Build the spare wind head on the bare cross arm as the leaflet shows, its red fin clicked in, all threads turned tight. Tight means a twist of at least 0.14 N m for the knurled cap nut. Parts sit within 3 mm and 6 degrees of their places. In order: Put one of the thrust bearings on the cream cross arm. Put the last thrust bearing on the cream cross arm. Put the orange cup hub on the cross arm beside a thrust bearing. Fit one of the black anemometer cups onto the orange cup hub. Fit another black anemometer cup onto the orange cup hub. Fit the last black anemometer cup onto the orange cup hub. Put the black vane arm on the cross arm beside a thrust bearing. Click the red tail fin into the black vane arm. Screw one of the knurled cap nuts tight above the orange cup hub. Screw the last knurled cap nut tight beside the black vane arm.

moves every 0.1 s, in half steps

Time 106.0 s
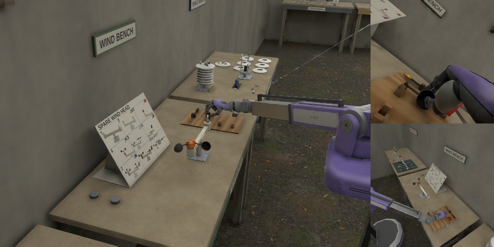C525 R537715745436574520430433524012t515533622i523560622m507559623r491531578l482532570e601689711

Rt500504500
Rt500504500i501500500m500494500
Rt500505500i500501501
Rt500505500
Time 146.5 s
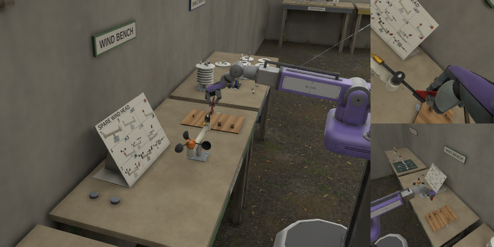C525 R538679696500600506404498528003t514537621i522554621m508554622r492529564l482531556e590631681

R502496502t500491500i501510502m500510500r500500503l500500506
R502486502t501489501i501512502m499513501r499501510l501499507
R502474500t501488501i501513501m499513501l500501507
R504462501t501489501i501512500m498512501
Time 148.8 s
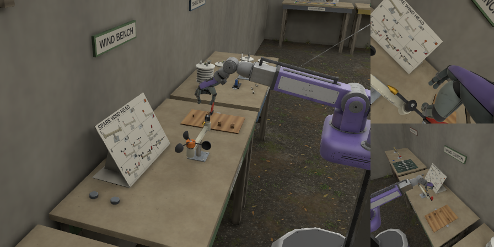C525 R526668675499600506404498528044t515518622i524577623m507577622r491531578l482532570e578622659

B507557500
B507562499
B508565499
B509569500
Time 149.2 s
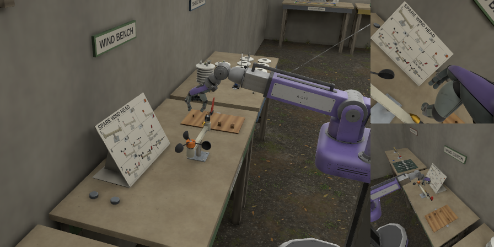C525 R513668651499600506404498528044t515518622i524577623m507577622r491531578l482532570e565622636

B509570500
B508572500
B508572499
B509572499
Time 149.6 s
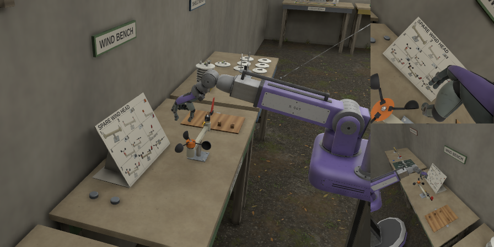C525 R498668624500600506404498528044t515518622i524577623m507577622r491531578l482532570e549622609

B509571500
B509570500
B508568499
B508565499
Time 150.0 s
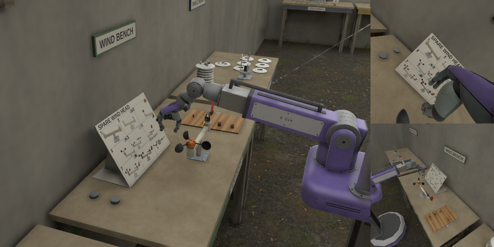C525 R483668598500600506404498528044t515518622i524577623m507577622r491531578l482532570e534622583

B507561500
B507557500
B506552500
B506547500
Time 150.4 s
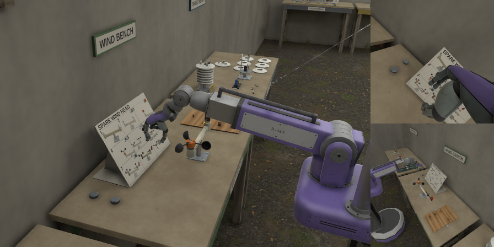C525 R470668576500600506404498529044t515518622i524577623m507577622r491531578l482532570e522622561

B505542500
B505536499
B504529499
B503522500
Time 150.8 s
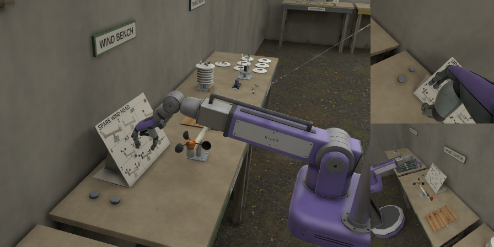C525 R462668562500600506404498529044t515518622i524577623m507577622r491531578l482532570e514622547

B502516500
B501509500
hold
hold
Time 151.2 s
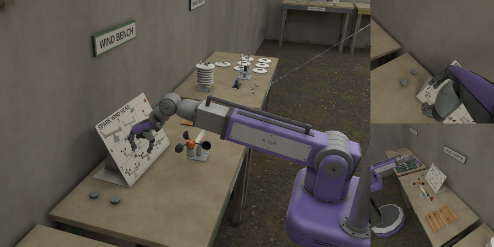C525 R460668558500600506404498529044t515518622i524577623m507577622r491531578l482532570e512622543

hold
hold
R498508500500498500500
R492522499500496500500
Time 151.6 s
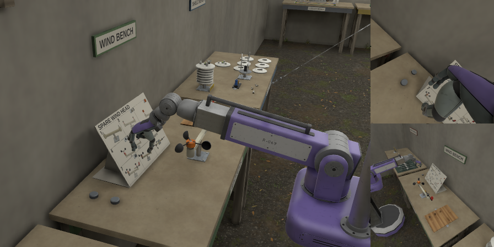C525 R460668558500600506404498528044t515518622i524577623m507577622r491531578l482532570e512622543

R480540496500492500500
R469556492500490498500
R455572490500486498500
R444584485500484498500
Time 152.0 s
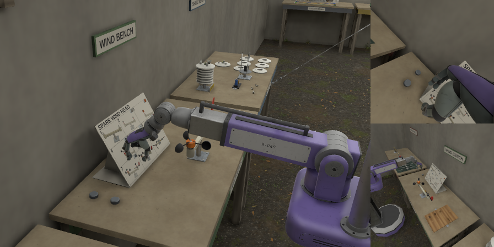C525 R454679557500600506402499522044t515518622i524577623m507577622r491531578l482532570e506631544

R434590481500484498500
R430590481500484498500
R432590481500482498500
R438590484500484498500
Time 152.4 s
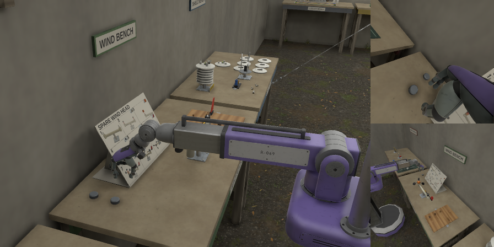C525 R440697553502600507401501510044t515518622i524577623m507577622r491531578l482532570e492646544

R450582486500486500500
R465572489500490500500
R483554495500494500500
R494538499
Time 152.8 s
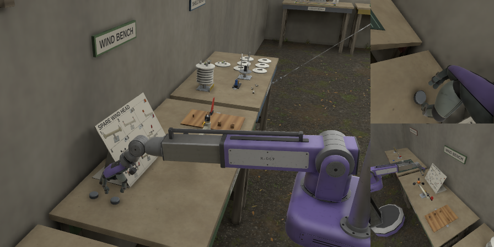C525 R432712551503600507400502503044t515518622i524577623m507577622r491531578l482532570e483658544

R500518500
hold
hold
hold
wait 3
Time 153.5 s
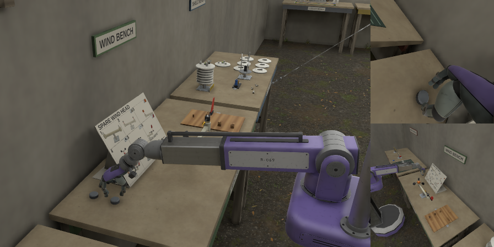C525 R432715551502600507400502503044t515518622i524577623m507577622r491531578l482532570e483661544

hold
R504506503
R504516503498498502500
R504524503
R504526503
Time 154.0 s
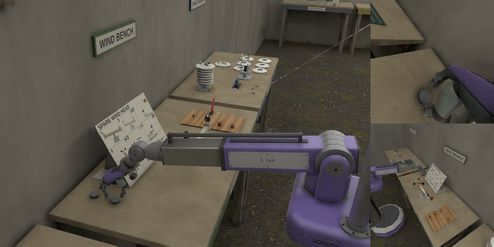C525 R432718551502600506400502502044t515518622i524577623m507577622r491531578l482532570e483663544

R504522501
R502516500
hold
R502502500
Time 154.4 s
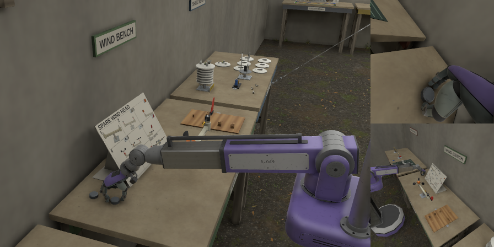C525 R432722551502600506400502502044t515518622i524577623m507577622r491531578l482532570e483666545

hold
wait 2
Rt500504500i500496500m500497500
Rt500505500i500494500m500496500
Rt500505500m500496500
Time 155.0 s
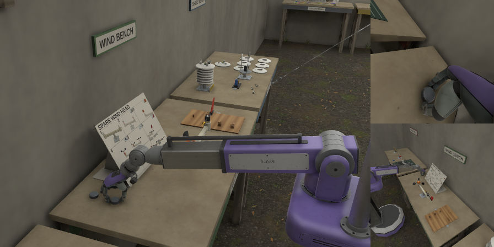C525 R432722551502600506400502502039t515520622i524574623m507575622r491531578l482532570e483667545

Rt500504500i500494500m500496500
R502500500t500504500i500494500m500496500
Rt500504500i500494500m500496500
Rt500499500i500499500m500496501
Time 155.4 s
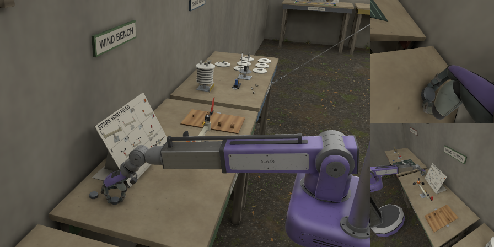C525 R432722551502600506400502502031t515523622i524569623m507570623r491531578l482532570e483667545

Rm500496501
Rt501503499i500495499m499500500
Rt501512498i499492499m500498499r500500498l500500499
Rt501518495i499490498m500496497r500499496l501499496
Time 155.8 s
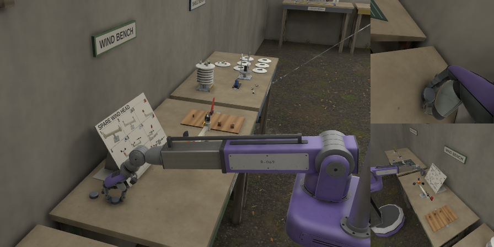C525 R432722551502600506400502502031t515522622i524567623m506568623r491531578l482532570e483667545

Rt502519495i499490498m500493497
Ri498489498m499492497r500499496l502499496
R502494502i498488498r500499496l502500496
R502484502t503518495r500499496l501500496
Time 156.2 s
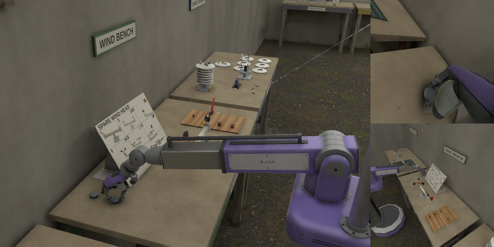C525 R432722551502600506400502502028t514524622i524567623m506568622r492530574l483531565e483667545

R504468503t503519495r500499496l501499496
R507452503500498500500t503520494r500499496l500499496
R514436511500496500500r500499496l500500496
R527424519500494500500r500499496l500500497
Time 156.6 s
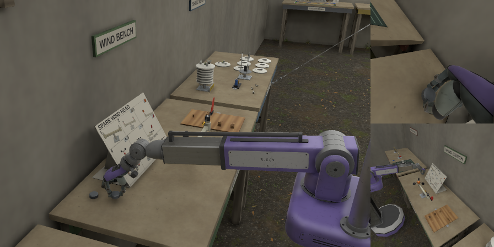C525 R433714552502600506400502501028t514524622i524566623m506567622r492529570l483531560e484660546

R541414532500492500500r500499496l500500498
R553414545500490500500r500500496
R563420553500488500500
R570428558500488500500
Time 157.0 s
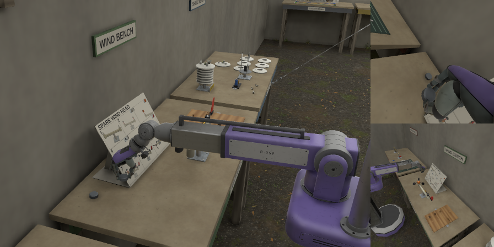C525 R442698560501600507400501494028t514524622i524566623m506567622r492528566l483531557e493646553

R574436563500486500500r500500497
R577442565500484498500
R579448568500484498500
R580452570500484498500
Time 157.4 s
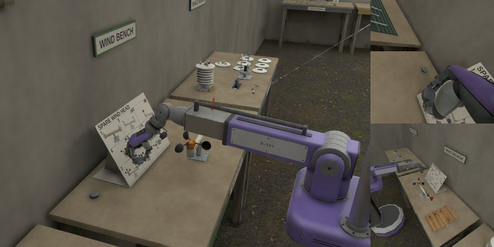C525 R457686572500600507401502484028t514524622i524566623m506567622r492528565l483531557e506636565

R582458570500484500500
R584460573500482500500
R584466573498482500500
R584470573498480498500
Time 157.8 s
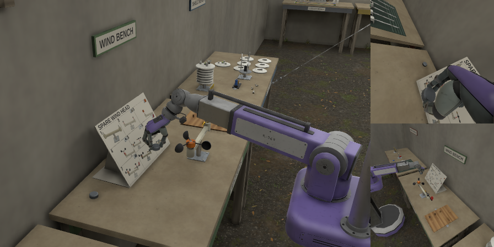C525 R473678586499600507404501472028t514524622i524566623m506567622r492528565l483531557e520630580

R586474571500480498500
R588478572500480498500
R591484568500480498500
R592492564500482498500
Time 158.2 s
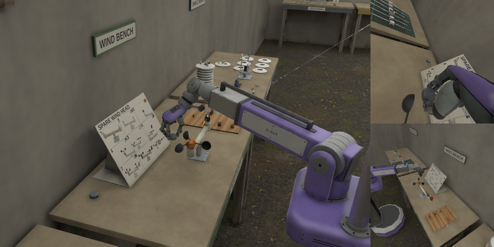C525 R491674600499600507409501459028t514524622i524566623m506567622r492528565l483531557e533626594

R588500551500484498500
R578510537
R561516524500496498500
R539520511500498498500
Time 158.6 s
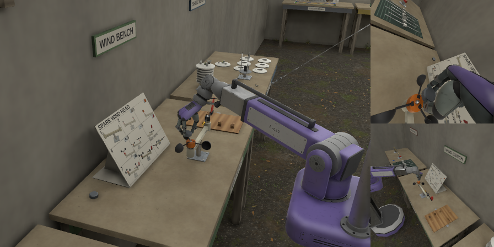C525 R506675608498600507412502452028t514524622i524566623m506567622r492528565l483531557e545627602

R520516504
R508510501
Ri498488497
hold
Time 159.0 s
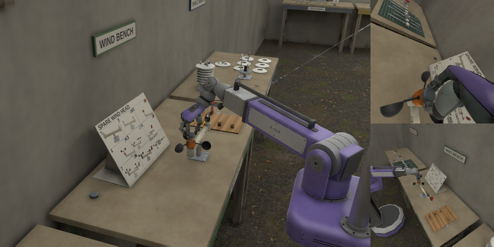C525 R508678609499600507412502452028t514524622i524566623m506567622r492528565l483531557e547629602

hold
hold
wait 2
R500500498t504520494m501494498
hold
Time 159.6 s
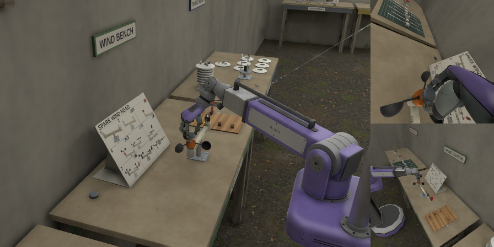C525 R508678609499600507412502452028t514524622i524566623m506567622r492528565l483531557e547629602

hold
hold
hold
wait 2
R502504500496500501500
